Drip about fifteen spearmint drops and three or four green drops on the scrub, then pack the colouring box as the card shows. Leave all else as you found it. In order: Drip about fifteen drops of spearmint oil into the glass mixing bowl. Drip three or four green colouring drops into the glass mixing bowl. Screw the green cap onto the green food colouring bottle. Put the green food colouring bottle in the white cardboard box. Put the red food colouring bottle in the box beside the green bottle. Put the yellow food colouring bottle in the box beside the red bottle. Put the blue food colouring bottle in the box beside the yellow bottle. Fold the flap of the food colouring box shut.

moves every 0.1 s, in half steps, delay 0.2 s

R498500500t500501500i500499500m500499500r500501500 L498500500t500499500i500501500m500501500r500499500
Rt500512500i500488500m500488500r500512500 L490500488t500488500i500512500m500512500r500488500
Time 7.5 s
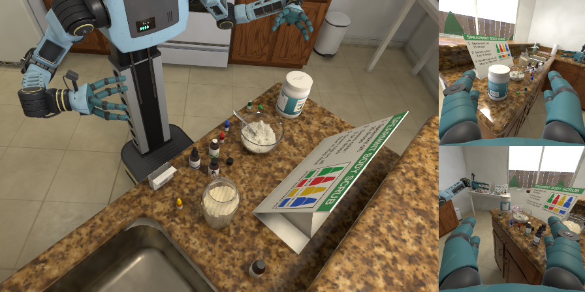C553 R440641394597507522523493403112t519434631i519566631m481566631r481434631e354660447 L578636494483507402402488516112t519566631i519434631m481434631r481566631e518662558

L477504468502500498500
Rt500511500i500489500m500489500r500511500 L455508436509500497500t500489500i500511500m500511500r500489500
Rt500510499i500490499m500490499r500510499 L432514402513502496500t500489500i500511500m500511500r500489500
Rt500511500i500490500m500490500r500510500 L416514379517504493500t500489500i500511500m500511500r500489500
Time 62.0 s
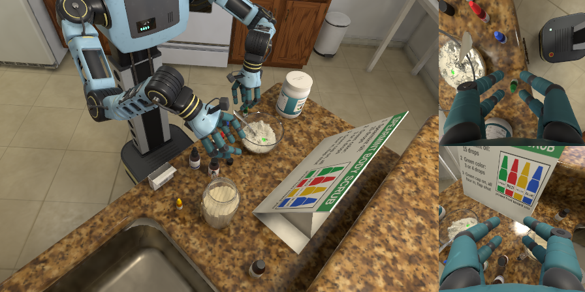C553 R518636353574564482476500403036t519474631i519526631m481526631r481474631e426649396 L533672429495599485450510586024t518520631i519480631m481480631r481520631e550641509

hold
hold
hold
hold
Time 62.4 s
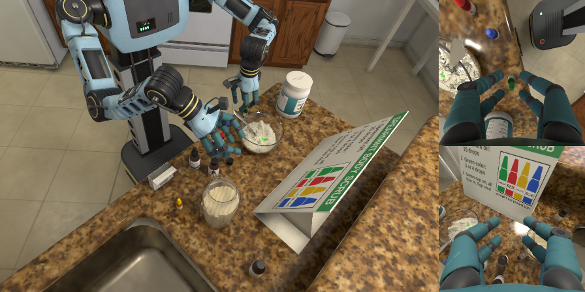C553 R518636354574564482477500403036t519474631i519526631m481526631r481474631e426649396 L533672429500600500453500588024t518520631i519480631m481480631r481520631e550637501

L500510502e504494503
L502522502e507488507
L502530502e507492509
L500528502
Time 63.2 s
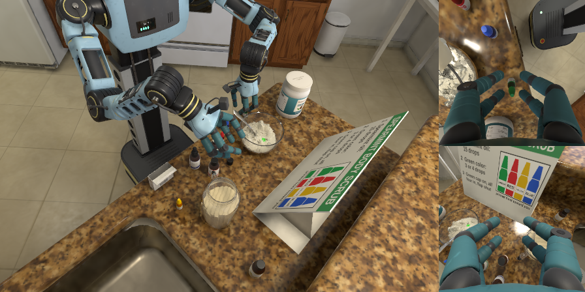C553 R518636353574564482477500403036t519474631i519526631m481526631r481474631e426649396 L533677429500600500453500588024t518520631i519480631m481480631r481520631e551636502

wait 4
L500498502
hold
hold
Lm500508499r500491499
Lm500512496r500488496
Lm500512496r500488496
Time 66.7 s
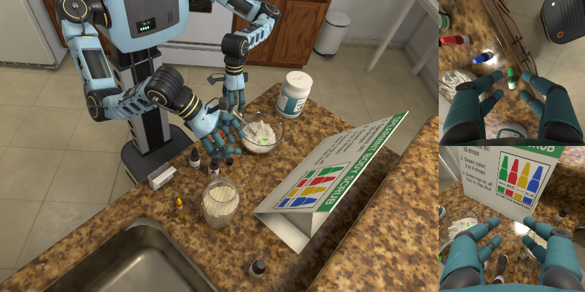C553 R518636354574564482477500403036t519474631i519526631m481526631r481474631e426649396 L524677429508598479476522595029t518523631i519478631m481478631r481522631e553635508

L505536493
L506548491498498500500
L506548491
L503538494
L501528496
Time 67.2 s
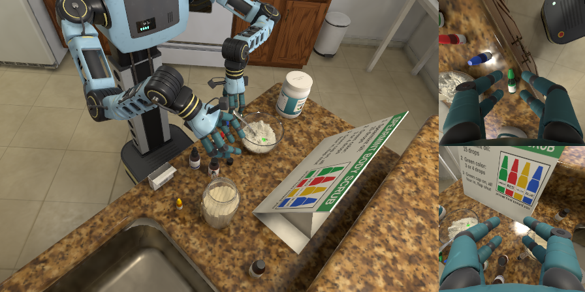C553 R518636353574564482477500403036t519474631i519526631m481526631r481474631e426649396 L525681428508598479476522595029t518523631i519478631m481478631r481522631e553636508

L500516498
hold
hold
hold
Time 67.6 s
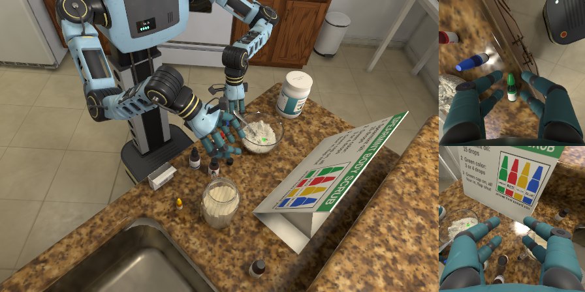C553 R518636354574564482477500403036t519474631i519526631m481526631r481474631e426649396 L526687427508597479475523594029t518523631i519478631m481478631r481522631e552638509

Lr500501501
hold
Lt500495500i500505500m500506500r500497501
Lr500496501
Lt500495500i500505500r500496500
Lt500495500i500505500m500506500r500495500
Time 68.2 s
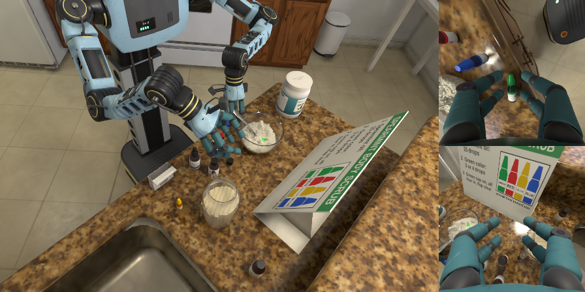C553 R518636354574564482477500403036t519474631i519526631m481526631r481474631e426649396 L526687427508597479475523594025t518521631i519479631m481480631r481522631e552638508

Lt500495500i500505500m500506500r500495500
L498502502t500495500i500505500m500506500
Lt500495500i500505500m500506500r500496500
Lt500500499i500505500m500501500r500501500
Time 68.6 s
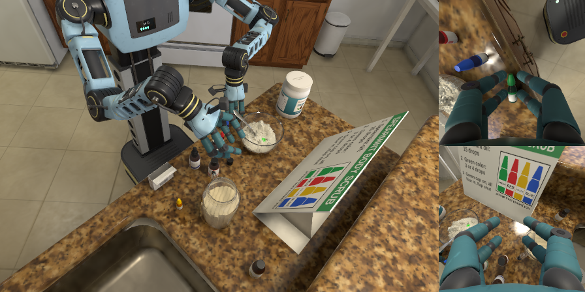C553 R518636353574564482477500403036t519474631i519526631m481526631r481474631e426649396 L526687427508597479475523594014t518515631i519485631m481486631r481516631e552639509

Lt500500499i500505500
Li500503500
Lt500495499i500503498m500508497r500494498
Lt500493498i500505497m500511496r500491497
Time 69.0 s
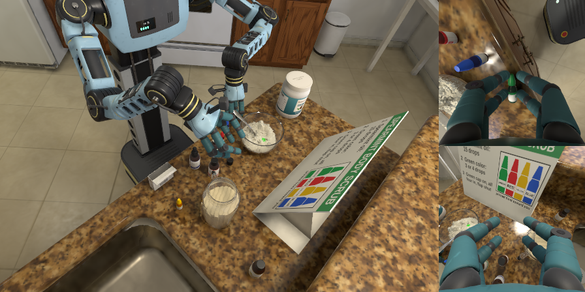C553 R518636353574564482477500403036t519474631i519526631m481526631r481474631e426649396 L526687427508597479475523594009t519515631i519490631m481487632r481516631e552639509

hold
Li500503499
Li500504499r500492498
Lt500498500
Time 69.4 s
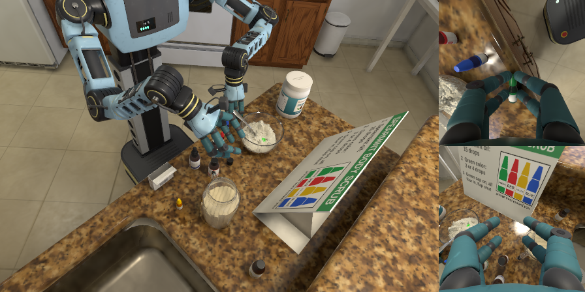C553 R518636353574564482477500403036t519474631i519526631m481526631r481474631e426649396 L526687427508597479475523594001t519510630i519492630m481488631r481515631e552639509

Li500504498
hold
hold
L500480502
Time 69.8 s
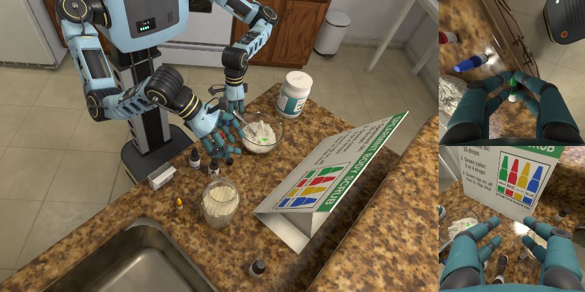C553 R518636354574564482477500403036t519474631i519526631m481526631r481474631e426649396 L525687427508597479475523594001t519510630i519493630m481488631r481515631e552639509

L502460502496496499500
L505450505478476499500r500491497
L511452508458456499500i500503499
L518462513438436506500
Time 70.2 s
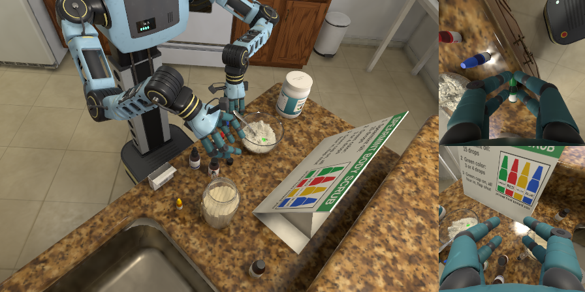C553 R518636353574564482477500403036t519474631i519526631m481526631r481474631e426649396 L526684427508597478474524594001t519510630i519493629m481489631r481516631e552638509

L523470518425426516500e502508614
L527476520417424527500e495506631
L529480523411428537500e484502639
L528484525408434546500e475494642
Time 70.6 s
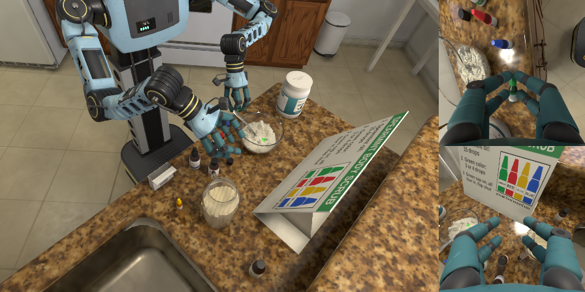C553 R518636354574564482477500403036t519474631i519526631m481526631r481474631e426649396 L530677428518583448440552561001t519510630i519493630m481489631r481516631e553639526

L530486527405444552500
L530488531402454557500
L529494535403468560500
L521500534416482556500
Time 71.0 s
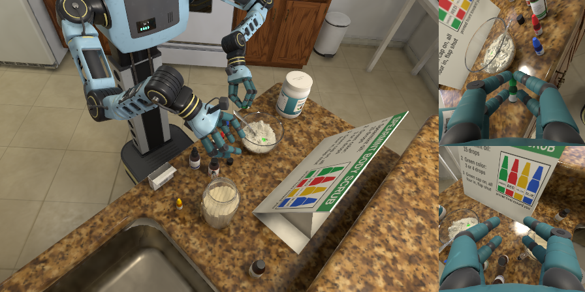C553 R518636354574564482477500403036t519474631i519526631m481526631r481474631e426649396 L536674431524553419413549507001t519510630i519493630m481489631r481516631e549638547

L510506528430496546500e428542574
L504510523443500540500e374598567
L513518522450500533500e309644555
L526534530457498528500e261660527
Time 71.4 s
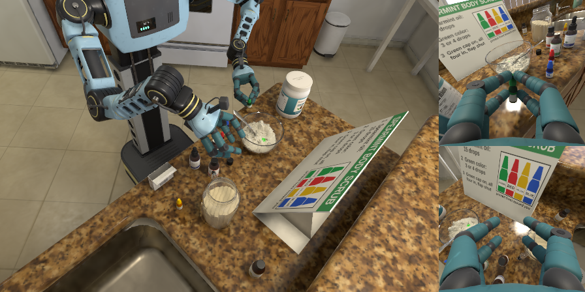C553 R518636354574564482477500403036t519474631i519526631m481526631r481474631e426649396 L538672434518521404403521486001t519510630i519493630m481489631r481516631e538642560

L533550538466496523500e262638493
L523558532e320594472
L511554520489496508500r500490496e392552469
L503538507e449524478
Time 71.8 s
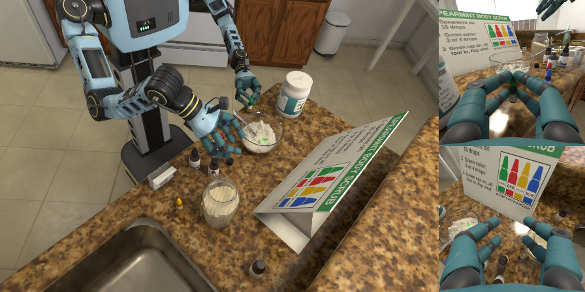C553 R518636354574564482477500403036t519474631i519526631m481526631r481474631e426649396 L541676437516504401401505484001t519510630i519493630m481489631r481516631e512661564

Li500502499e481510489
L500506502r500491497
hold
Li500503499
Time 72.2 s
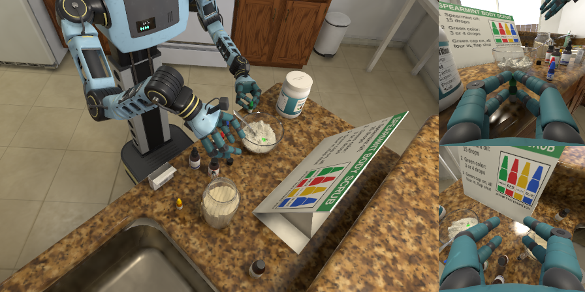C553 R518636353574564482477500403036t519474631i519526631m481526631r481474631e426649396 L542682438518501402402502483001t519510630i519493630m481489631r481515631e499667560

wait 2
Lt500499499i500502499m500506498r500494498
Lt500499500i500501500m500501500r500499500e508500501
Lt500502500i500498500m500498500r500502500
L499500504t500504500i500496500m500496500r500504500
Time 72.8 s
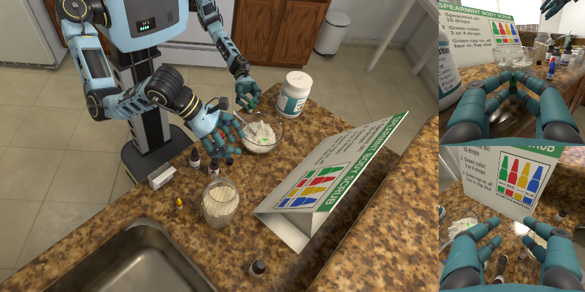C553 R518636354574564482477500403036t519474631i519526631m481526631r481474631e426649396 L542682439518502402402502482001t519510630i519493630m481488632r481516631e499667560

L497498522t500507500i500491500m500492499r500507499e494490515
L493496541502500498500t500509501i500488501m500491500r500508500e498474536
L492486551521500493500r500503500e564428569
L493476545542502488500m500496500e650370578
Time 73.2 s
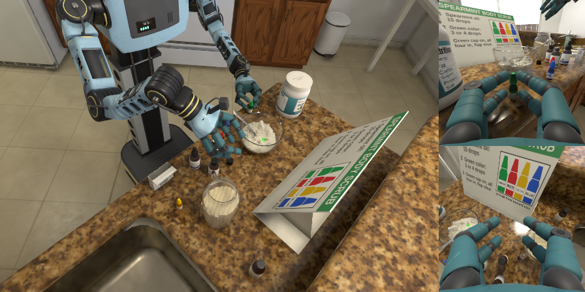C553 R518636353574564482477500403036t519474631i519526631m481526631r481474631e426649396 L542682440518502402402502482011t519515630i519487630m481483631r481520631e499667561

L495466521557506485500t500502500e724322546
L494464499565510486500i500498500r500499500e742296492
L496466485567510484500e712304442
L502474486572510483500e648348432
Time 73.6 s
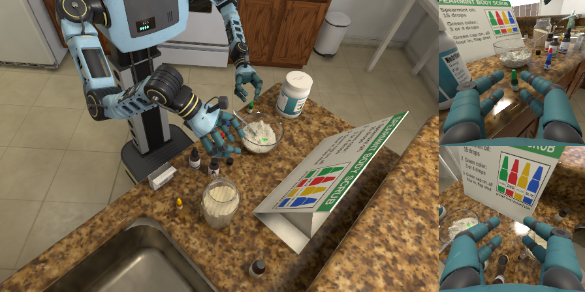C553 R518636354574564482477500403036t519474631i519526631m481526631r481474631e426649396 L542677446516525404402512487025t519521631i519480631m481478631r481522631e526643571

L506478491576510482500
L501478492575514484500
L490476488583524489500
L479472478592534492500
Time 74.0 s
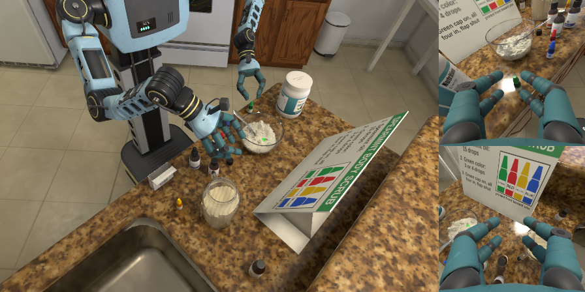C553 R518636353574564482476500403036t519474631i519526631m481526631r481474631e426649396 L544674443517557420403525497026t519521631i519479631m481478631r481522631e545626561

L475474468602544496500
L472478457605550500500e537560267
L476482450599550503500e525520265
L482484449588544504500e513478287
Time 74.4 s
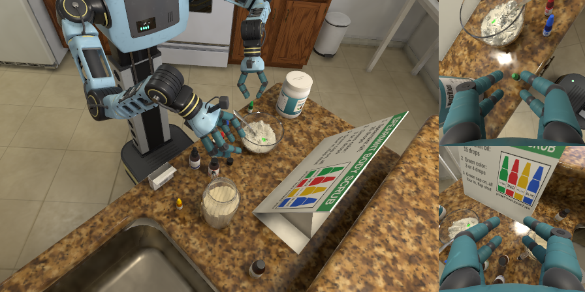C553 R518636354574564482477500403036t519474631i519526631m481526631r481474631e426649396 L543672441510586450405524522026t519521631i519479631m481478631r481522631e549637546

L487490457566534504500e504462337
L493498468544522503500e499462391
L497504481524512502500e498476439
hold
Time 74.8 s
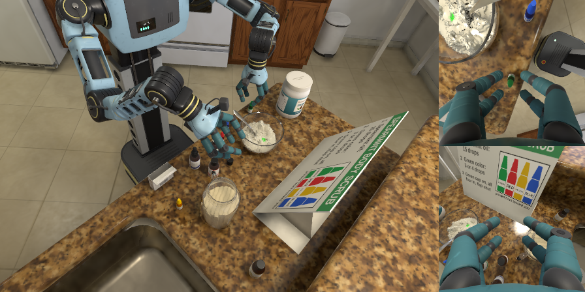C553 R518636353574564482476500403036t519474631i519526631m481526631r481474631e426649396 L540672434500600492414504550026t519521631i519479631m481478631r481522631e553638513

hold
hold
hold
L500512500
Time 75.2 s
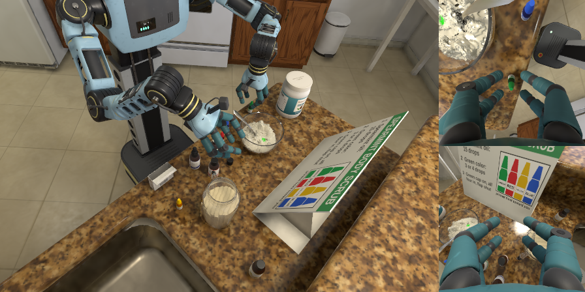C553 R518636354574564482477500403036t519474631i519526631m481526631r481474631e426649396 L540672432500600500416500554026t519521631i519479631m481478631r481522631e553635506

L500524502
L500532502
L500528502
L498518502
L498510502
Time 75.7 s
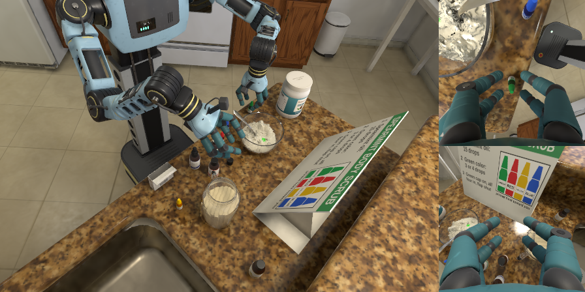C553 R518636353574564482477500403036t519474631i519526631m481526631r481474631e426649396 L540676432500600500415500553026t519521631i519479631m481478631r481522631e552636506

hold
hold
hold
Lm500507500r500493500
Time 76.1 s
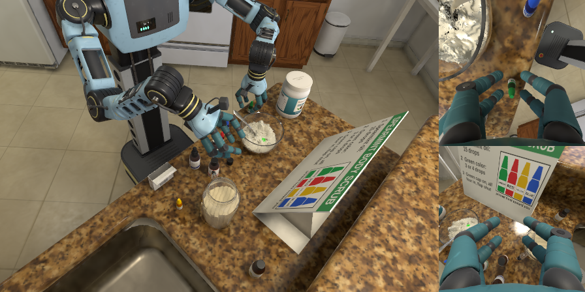C553 R518636353574564482477500403036t519474631i519526631m481526631r481474631e426649396 L540678432500600500415500553026t519521631i519479631m481478631r481522631e552637507

Lm500512496r500488496
Lm500512496r500488496
Lm500512496r500488496
Lm500511495r500489495
Lm500511495r500489495
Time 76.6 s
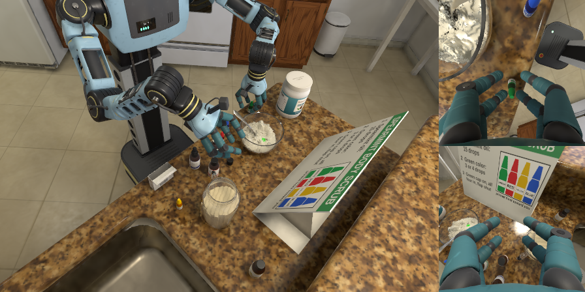C553 R518636353574564482477500403036t519474631i519526631m481526631r481474631e426649396 L540678432500600500415500553026t519521631i519479631m481488629r481512628e552637507

Lm500511495r500489495
hold
hold
L495500503500516498500
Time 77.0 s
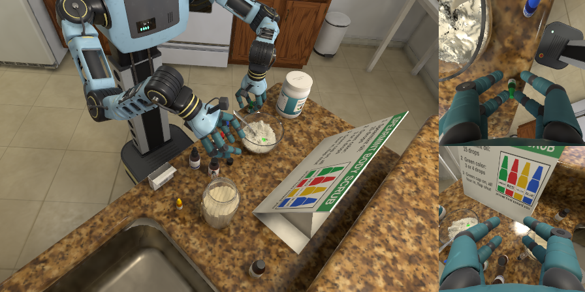C553 R518636353574564482477500403036t519474631i519526631m481526631r481474631e426649396 L540678432500600500415500553026t519521631i519479631m481489628r481510628e552637507

L493502505500538498500
L490504511500570500500
L488504514500596500500
L489504519500614500500
L491504519502622500500
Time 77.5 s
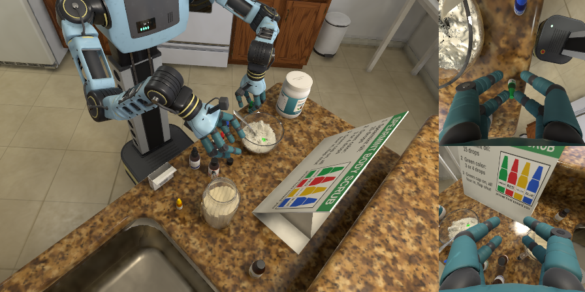C553 R518636353574564482477500403036t519474631i519526631m481526631r481474631e426649396 L539678432500600500426501567026t519521631i519479631m481489628r481510628e552636507

L493504521502628500500
L497502522502628500500e510480514
L501502522500630500500
L504504523500630502500
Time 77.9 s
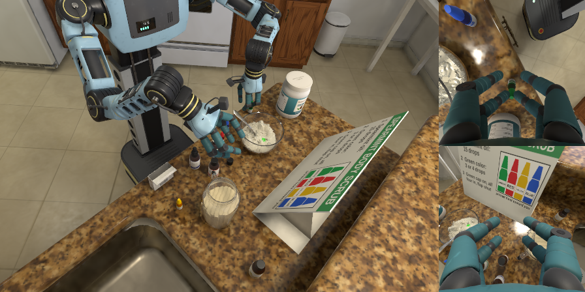C553 R518636354574564482477500403036t519474631i519526631m481526631r481474631e426649396 L538678435501600500480500598026t519521631i519479631m481489628r481510628e553635509

L507504521502630502500
L511504518502630500500
L514504516502630500500
L516504515502630500500
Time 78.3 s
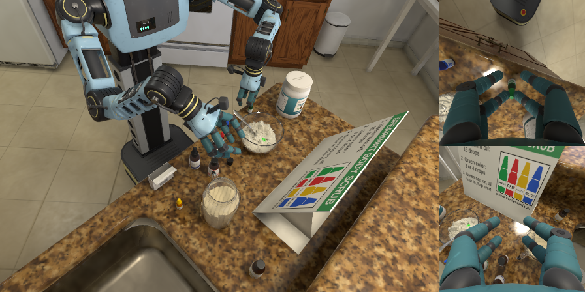C553 R518636354574564482477500403036t519474631i519526631m481526631r481474631e426649396 L539678439500600500556500583026t519521631i519479631m481489628r481510628e555631513

L517504511502630500500
L519504507500630500500
L520504503500630500500
L518504499502628500500e504484499
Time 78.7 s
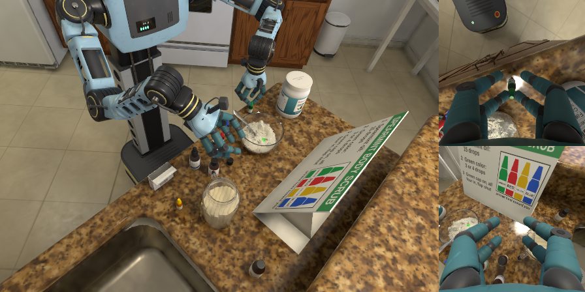C553 R518636354574564482477500403036t519474631i519526631m481526631r481474631e426649396 L541678440501600500594500534026t519521631i519479631m481490628r481510628e556630515

L517504497502622500500
L515504494502612500500
L511504496500592500500
L509504495500570500500
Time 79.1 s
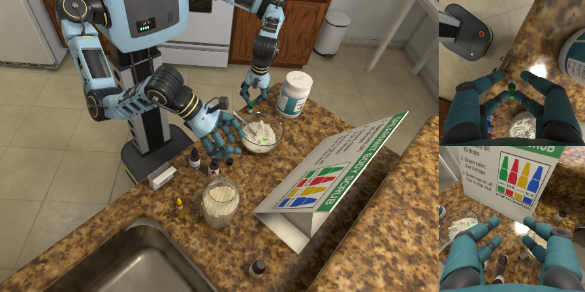C553 R518636354574564482477500403036t519474631i519526631m481526631r481474631e426649396 L544678440500600500594500466026t519521631i519479631m481490628r481510628e557627516

L504504499500542500500
hold
L500504502500508498500
hold
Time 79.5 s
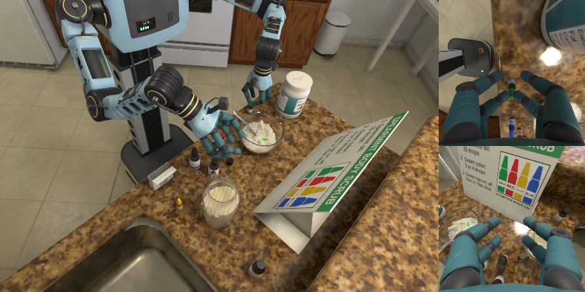C553 R518636354574564482477500403036t519474631i519526631m481526631r481474631e426649396 L546678439500600500570500428026t519521631i519479631m481490628r481510628e557626515

hold
hold
L498502502m500505498r500495498
L498498502500496500500m500499500r500499500
